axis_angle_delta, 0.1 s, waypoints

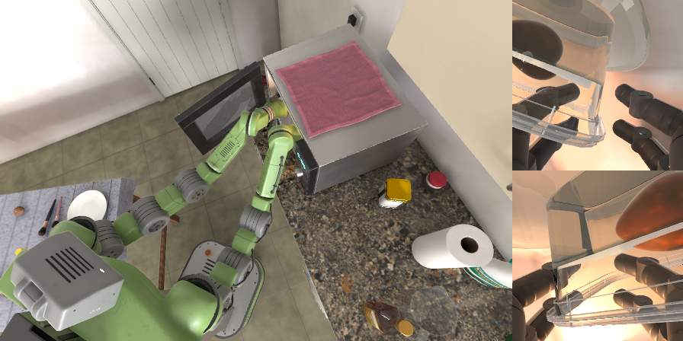R 803 -343 110, 75 -53 -39, 65 71 28, 30, tips 18 -23 147, 18 23 147, -18 23 147, -18 -23 146. L 854 -168 109, 86 -32 -40, 19 92 -33, 30, tips 18 23 147, 18 -23 147, -18 -23 147, -18 23 147. Camera 249 -403 956, 29 28 -92, 40 -91 -15

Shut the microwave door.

right position: -0.2 0.0 1.0; rotation: -0.97 -0.06 0.23 3.6; gripper: 3.0; thumb: 0.0 -0.1 0.0; index: 0.0 0.0 0.0; middle: 0.0 0.0 0.0; ring: 0.0 -0.1 0.0
left position: -0.3 0.3 1.1; rotation: 0.40 0.86 -0.32 1.0; gripper: 2.9; thumb: 0.0 0.1 0.0; index: 0.0 0.0 0.0; middle: 0.0 0.0 0.0; ring: 0.0 0.0 0.0
